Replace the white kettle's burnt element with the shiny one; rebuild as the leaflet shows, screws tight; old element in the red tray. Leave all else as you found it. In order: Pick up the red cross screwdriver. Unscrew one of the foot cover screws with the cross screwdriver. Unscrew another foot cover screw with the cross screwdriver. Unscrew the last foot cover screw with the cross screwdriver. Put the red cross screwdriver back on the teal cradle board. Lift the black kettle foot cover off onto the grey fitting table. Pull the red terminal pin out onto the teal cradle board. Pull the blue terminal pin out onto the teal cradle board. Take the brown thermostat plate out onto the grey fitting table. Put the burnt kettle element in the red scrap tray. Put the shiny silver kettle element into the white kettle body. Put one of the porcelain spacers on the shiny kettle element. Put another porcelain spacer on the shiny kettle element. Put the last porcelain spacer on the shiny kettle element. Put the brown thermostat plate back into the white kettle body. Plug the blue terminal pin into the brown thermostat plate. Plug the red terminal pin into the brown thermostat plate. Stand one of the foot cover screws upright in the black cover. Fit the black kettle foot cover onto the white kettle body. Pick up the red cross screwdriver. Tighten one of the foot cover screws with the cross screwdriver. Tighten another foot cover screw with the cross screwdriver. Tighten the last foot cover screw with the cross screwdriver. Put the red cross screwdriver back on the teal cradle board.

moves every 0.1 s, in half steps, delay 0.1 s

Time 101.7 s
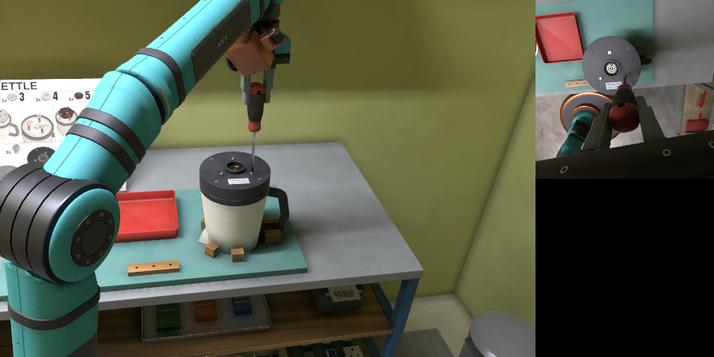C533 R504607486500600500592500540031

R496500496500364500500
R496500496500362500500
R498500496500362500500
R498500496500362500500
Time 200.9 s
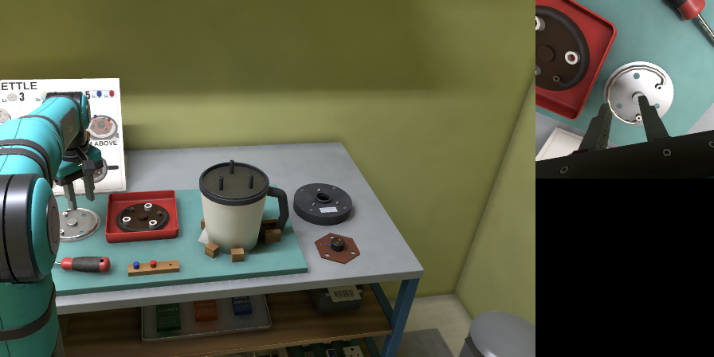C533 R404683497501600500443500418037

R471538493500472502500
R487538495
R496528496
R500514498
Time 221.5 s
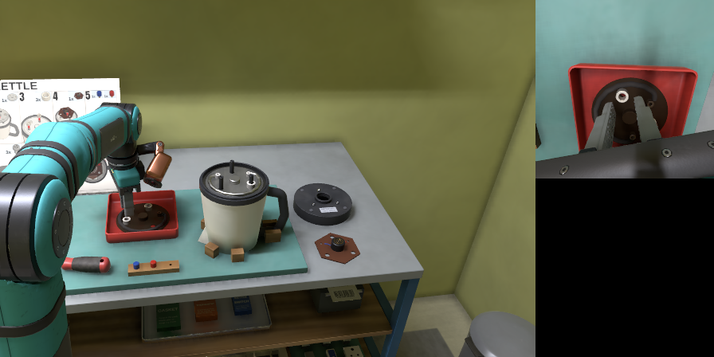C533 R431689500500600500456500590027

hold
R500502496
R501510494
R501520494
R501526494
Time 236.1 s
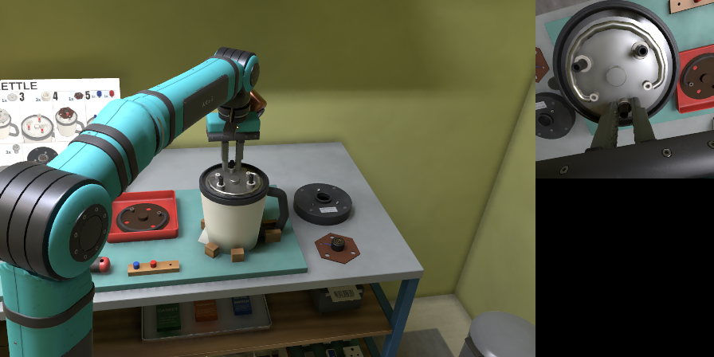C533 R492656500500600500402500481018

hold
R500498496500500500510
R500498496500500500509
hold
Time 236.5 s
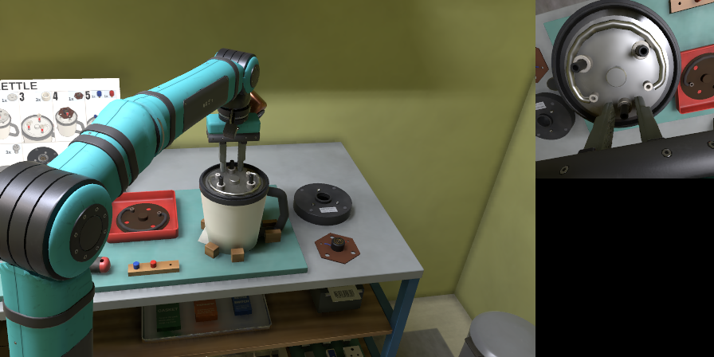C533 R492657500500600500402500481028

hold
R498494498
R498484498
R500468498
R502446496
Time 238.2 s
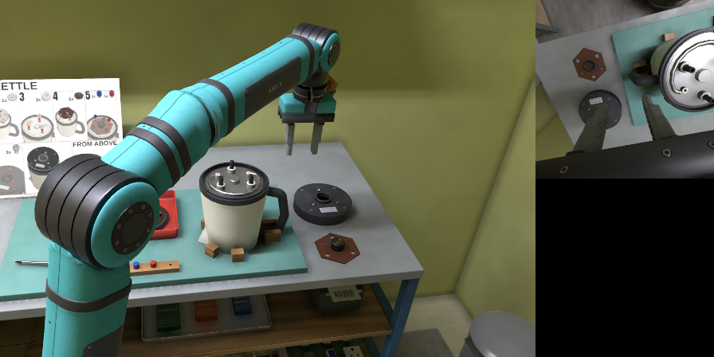C533 R532641495499600500402499481046

R564602489
R564614487
R564618487
R564618487
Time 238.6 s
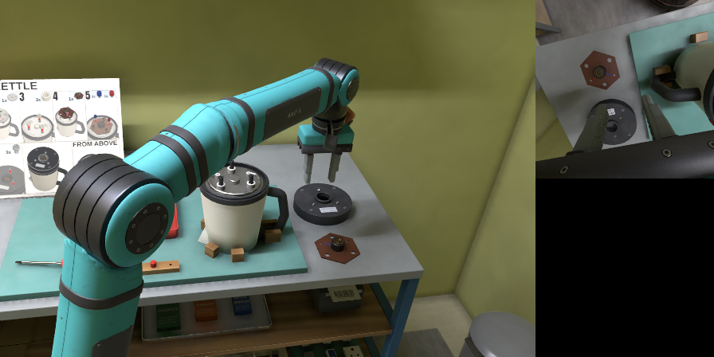C533 R545662493500600500402499481046

R564618489
R560612488
R553606490
R537590492
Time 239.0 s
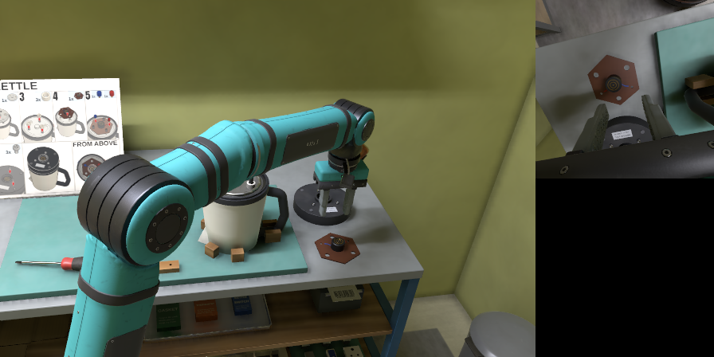C533 R554680491499600500402499481046

R523574494
R511552495
R504534496
R502516496
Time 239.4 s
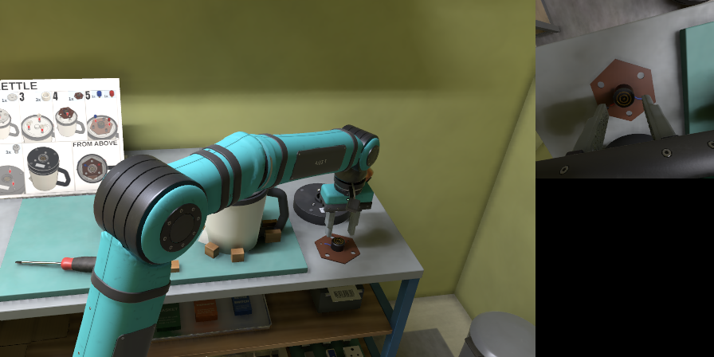C533 R558693491500600500402500481046

R500504498
hold
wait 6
R498504498
R498512498
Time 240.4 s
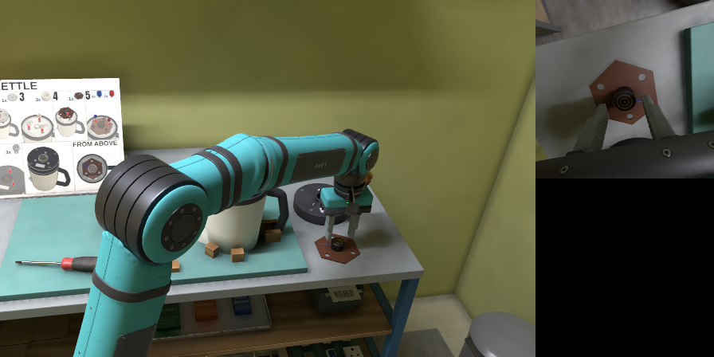C533 R558694491500600500402500481046

R498524498
R500532498
R500528498
R500520498
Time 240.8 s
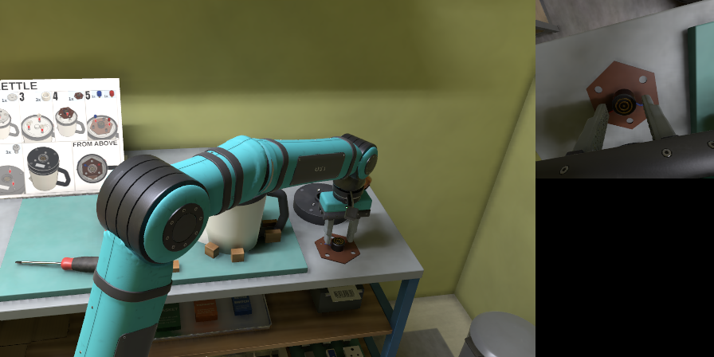C533 R558699491500600500402500481046

hold
hold
hold
R498498498500500500460
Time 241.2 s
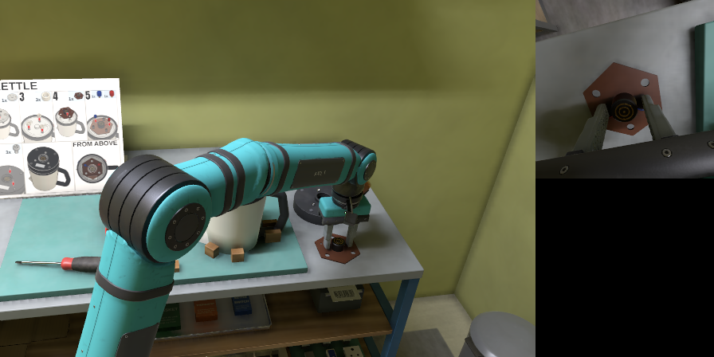C533 R558701491500600500402500481046

R500498498500500500460
R500498498500500500460
R500498498502500500490
R498490498502500500490
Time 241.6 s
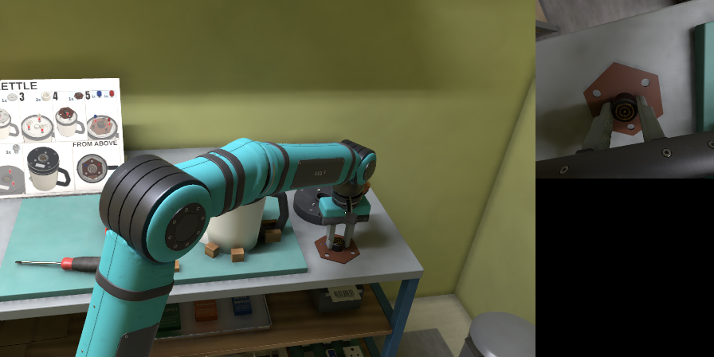C533 R558701491500600500402500481032

R498478496500500500490
R498454498
R494426497
R488400499
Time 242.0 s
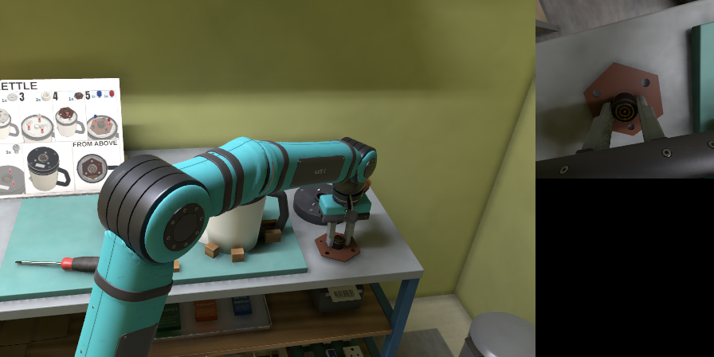C533 R558697491500600500402500481032

R478382496
R472370497
R468366497
R464366496
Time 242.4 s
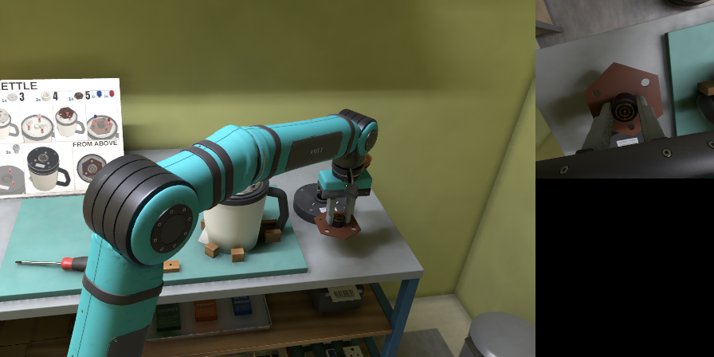C533 R555680491500600500402500481032

R460368496
R448374496
R434382497
R414398497
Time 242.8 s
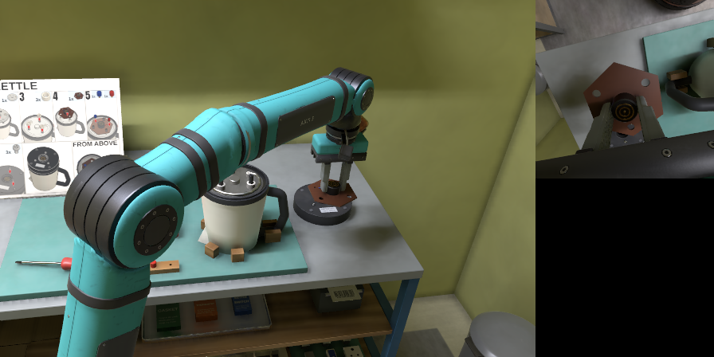C533 R548657491500600500402500481032

R396418497
R382440497
R372462496
R368478496
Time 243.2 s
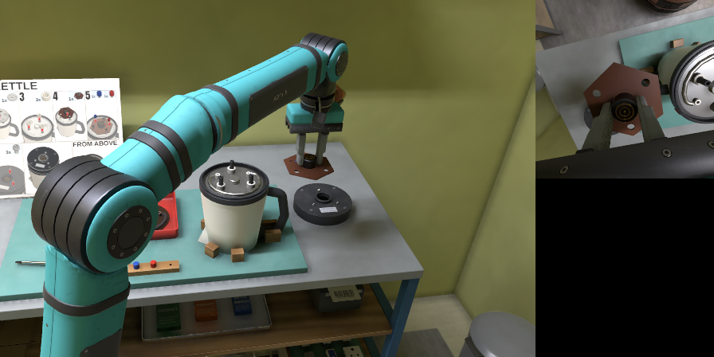C533 R529641491501600500402501481032

R364488495
R370494496
R382498495
R406506496
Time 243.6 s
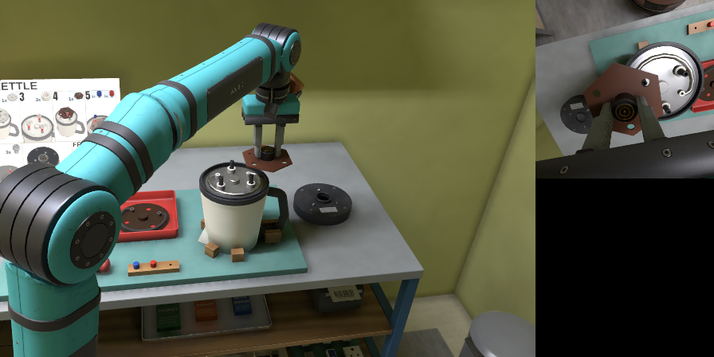C533 R509640490501600500402501481032

R432516497
R458524497
R480522498
R490516497
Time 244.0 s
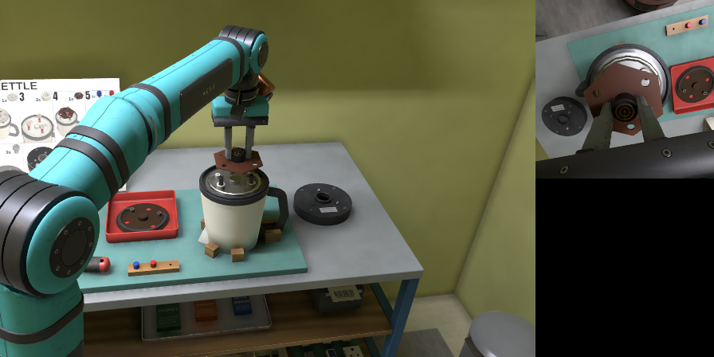C533 R495642490500600500402500481032

R496508498
hold
hold
hold
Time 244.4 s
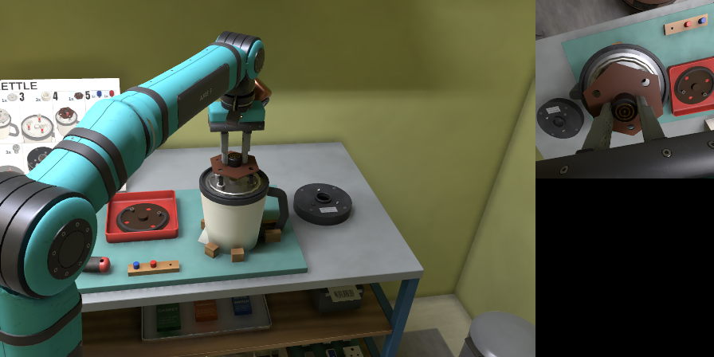C533 R494645490500600500402500481032

R500506498
R500514498
R500518498
R500518498
R500522498
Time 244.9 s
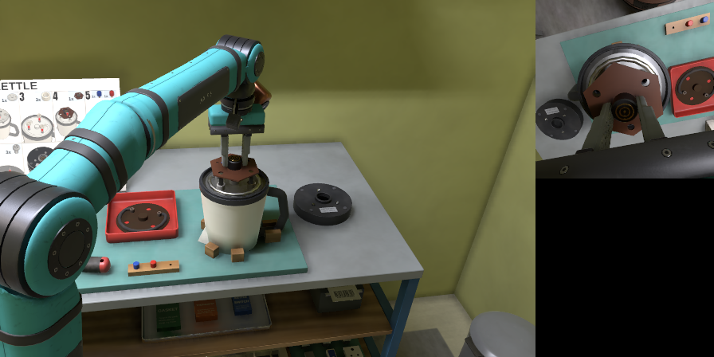C533 R494647490500600500402500481032

R500524498
R500524498
R500520498
hold
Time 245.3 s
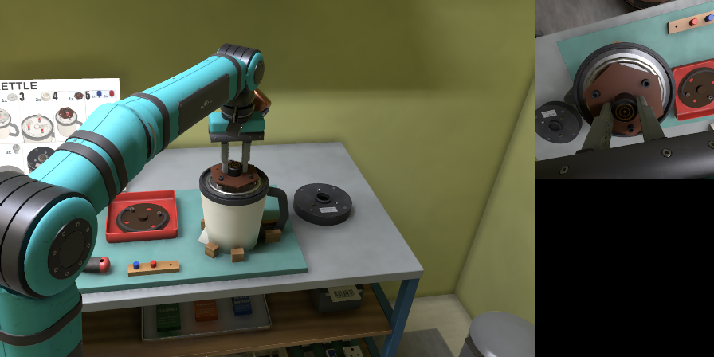C533 R494652491500600500402500481032

hold
R498500498
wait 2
R498500498500500500515
hold
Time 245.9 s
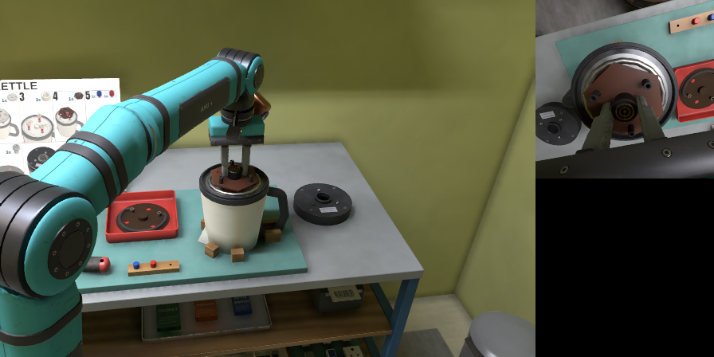C533 R494653491500600500402500481032

hold
hold
R500490496
R500478496
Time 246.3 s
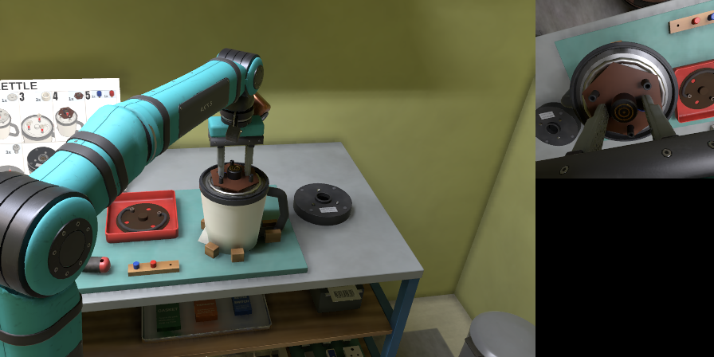C533 R494653491500600500402500481047

R498460496
R493442493
R481440486502500500479
R465450474502498500500
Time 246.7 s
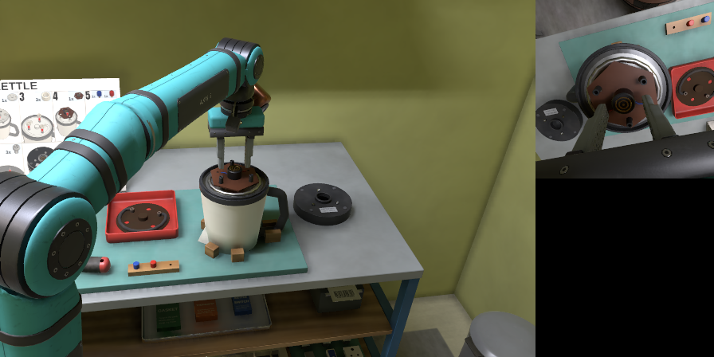C533 R493645490500600500402500481042

R442468459500496500500
R417484445500494500500
R400502435500492500500
R393518430500490500500
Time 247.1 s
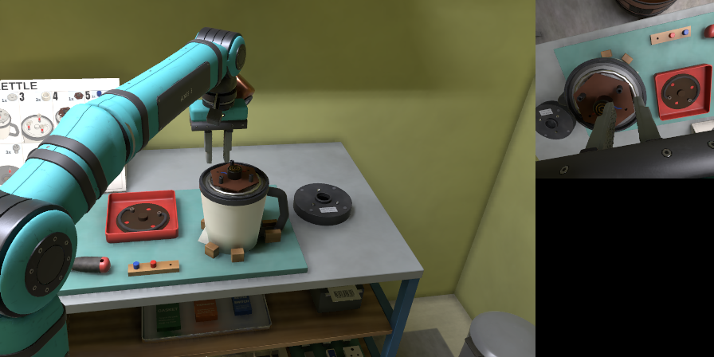C533 R483642484500600500402500478026

R397540430500490500500
R404562437500490502500
R414582442500492502500
R423596447500492502500
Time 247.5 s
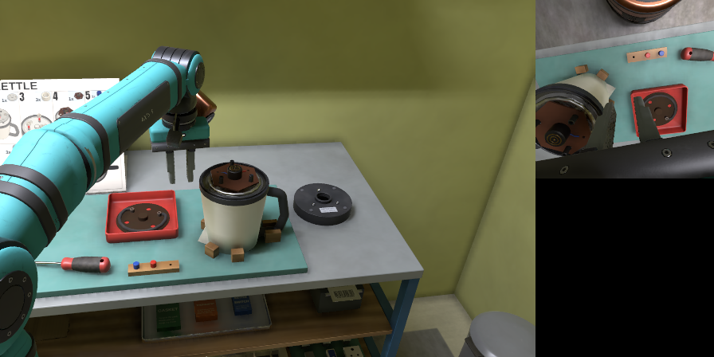C533 R464652471500600500404500472026

R427604452500492500500
R431606454500492500500
R435604455500492500500
R440600457502492502500
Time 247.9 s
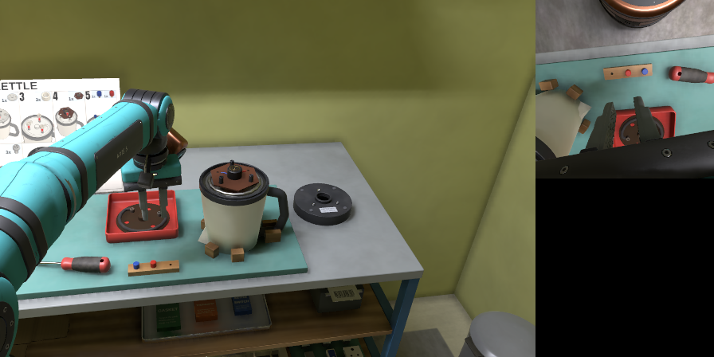C533 R452670464501600500405501468026

R452588465502494502500
R466576476
R481558486500498500500
R491542493500498500500
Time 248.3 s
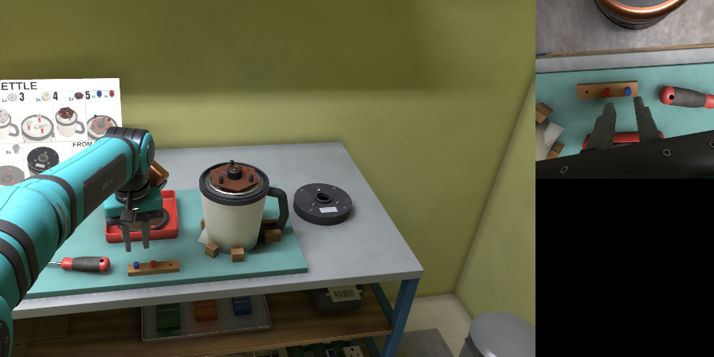C533 R445683459500600500406500465026

R496526496
hold
R500502498
hold
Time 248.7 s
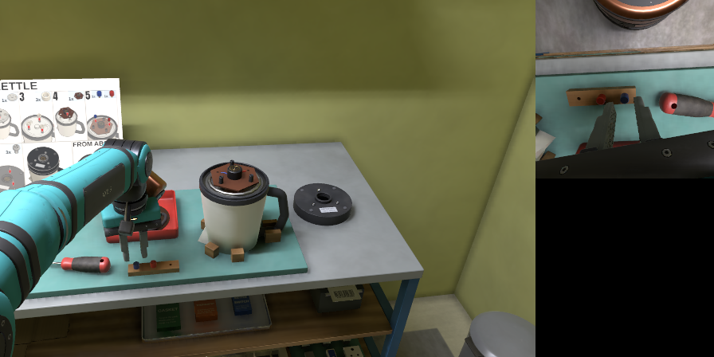C533 R444688459500600500407500464026

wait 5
R500506498
R500516498
R500526498
R500532498
R500528500
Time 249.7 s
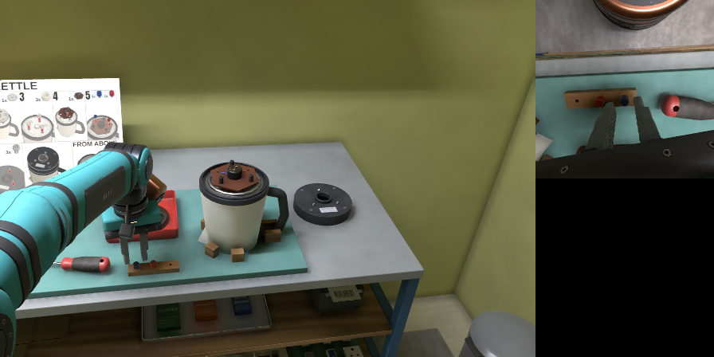C533 R444690459500600500407500464026

R500520498
R500510498
hold
hold
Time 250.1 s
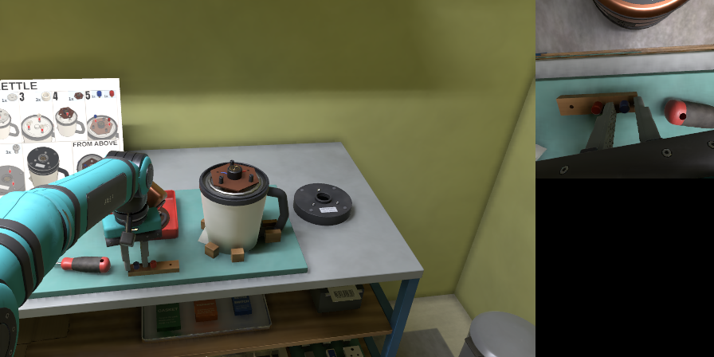C533 R444695459500600500407500464026

R500498498500500500474
hold
hold
hold
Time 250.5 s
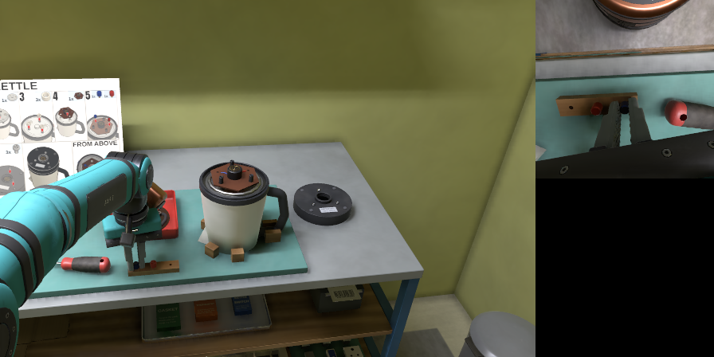C533 R444695459500600500407500464012

R500496498
R500486498
R500474498
R500460500
R502450500
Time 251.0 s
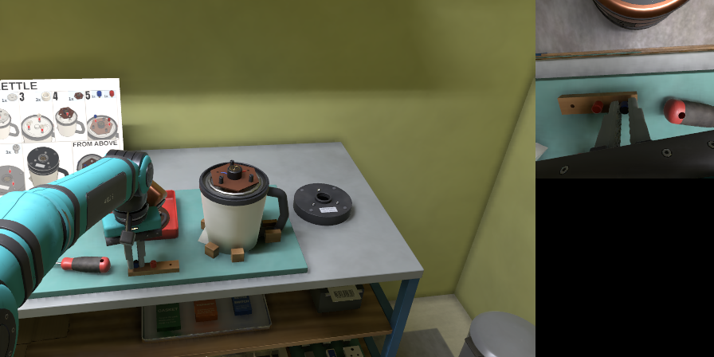C533 R444693459500600500407500464011

R506444503500498500500
R511440507
R524430519500494500500
R537418530500490500500
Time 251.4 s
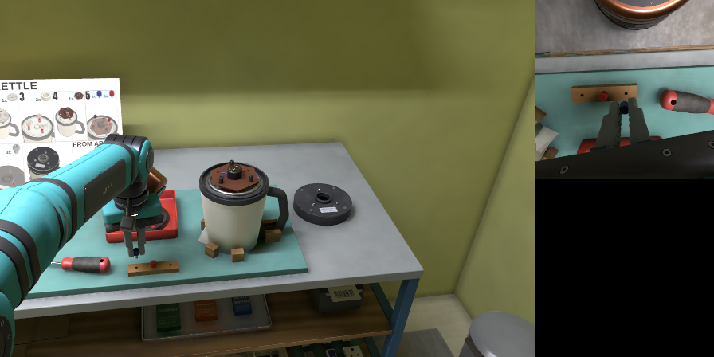C533 R446683460500600500407500463011

R550406542500486500500
R557400546500484500500
R561396551500482500500
R563394551500482500500
